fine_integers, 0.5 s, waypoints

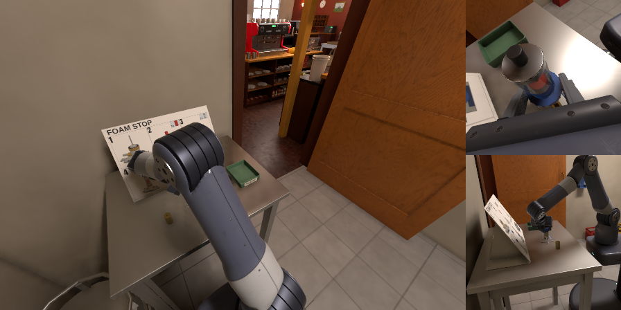R 465 48 68, -22 -72 -66, -96 29 0, 54. Camera 19 117 580, 70 -33 -63, -43 -91 0
46458,4807,6752,14189,-19154,6369,5427

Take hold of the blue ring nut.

46601,4837,6741,17198,-17168,7718,7027
